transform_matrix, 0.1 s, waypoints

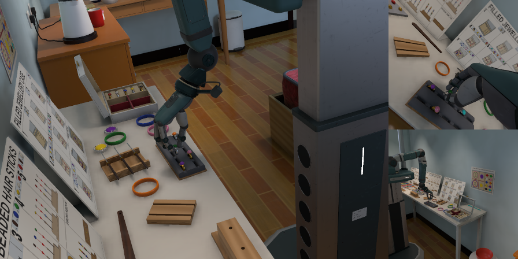R 20 437 68, 0 0 -100, -6 100 0, 7, tips 15 36 124, 24 57 125, 6 59 125. Base. Camera -920 614 615, 86 -21 -47, -31 -94 -14
matrix: -0.998 -0.056 -0.001 0.020 -0.056 0.998 -0.002 0.437 0.001 -0.002 -1.000 0.068; gripper: 0.007; thumb: 0.015 0.036 0.124; index: 0.024 0.057 0.125; middle: 0.006 0.059 0.125
base: 0.000 0.000 0.000

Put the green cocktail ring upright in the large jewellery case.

matrix: -0.998 -0.057 -0.002 0.020 -0.057 0.998 -0.004 0.437 0.002 -0.004 -1.000 0.082; gripper: 0.004; thumb: 0.015 0.037 0.123; index: 0.024 0.056 0.125; middle: 0.006 0.058 0.125
base: -0.001 0.000 0.000
